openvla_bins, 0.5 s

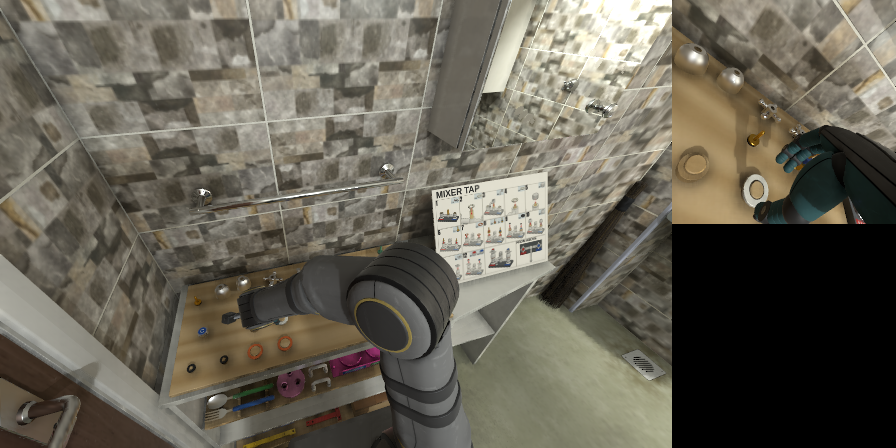R -146 224 685, 0 76 66, 8 -65 75, 44, tips 12 11 105, 20 67 105, 5 67 106. Camera 668, 0 -78 -63

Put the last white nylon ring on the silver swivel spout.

127 142 140 128 128 128 138 128 128 128 128 128 128 128 128 128
